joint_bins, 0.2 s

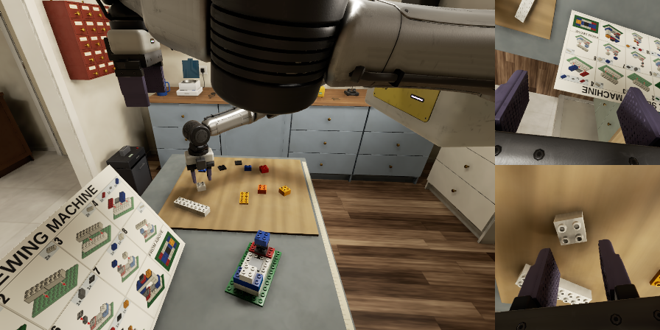R joints 48 28 -60 70 54 -83 -73, 585 -228 71, 0 0 -100, -96 -29 0, 44. L joints 93 14 -78 70 88 -103 56, 614 49 442, 0 0 -100, 0 100 0, 94. Torso joints 480. Base. Camera 437 516 549, -3 -86 -50, -100 3 0

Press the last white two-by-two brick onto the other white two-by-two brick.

128 126 128 117 128 133 121 118 128 128 128 128 128 128 128 255 128 128 128 128
